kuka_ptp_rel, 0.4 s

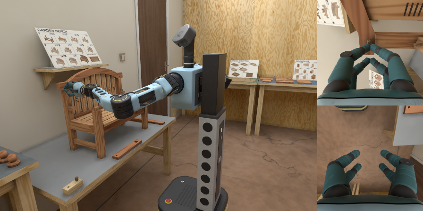R joints -61 50 85 134 89 -115 5, 215 -470 298, 0 0 -100, 100 -1 0, 44, tips 19 -30 131, 19 30 131, -19 30 131, -19 -30 131. L joints 48 70 -46 102 -2 -28 78, 673 387 433, 100 3 1, 1 0 -100, 0, tips 19 7 131, 19 -6 131, -19 -6 132, -19 6 131. Torso joints 597. Base. Camera -411 1147 648, 49 -83 -27, -86 -50 -3

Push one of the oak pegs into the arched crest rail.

R: GRIP(44.1)
L: PTP_REL {A1 1.20, A2 -1.65, A3 -0.55, A4 -1.86, A5 0.64, A6 0.38, A7 -1.51}
L: SET_ring({ring_x 0.0, ring_y 1.5, ring_z 0.6})
